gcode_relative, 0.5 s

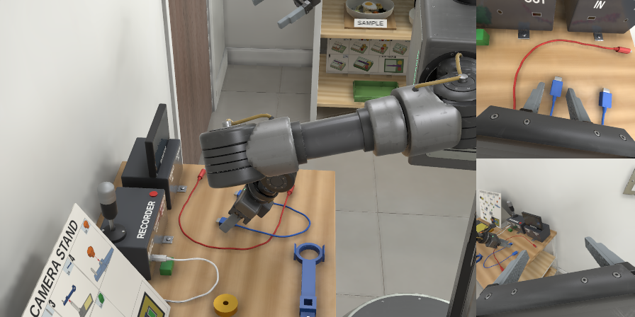R 475 -347 314, 73 57 -38, 66 -74 15, 110. L 495 123 20, 55 -11 -83, -19 -98 0, 43. Camera 241 1253 1042, 16 -79 -59, -98 -18 -2

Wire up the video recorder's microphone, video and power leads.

T2 G91 G1 X1.5 Y-0.7 Z-2.2
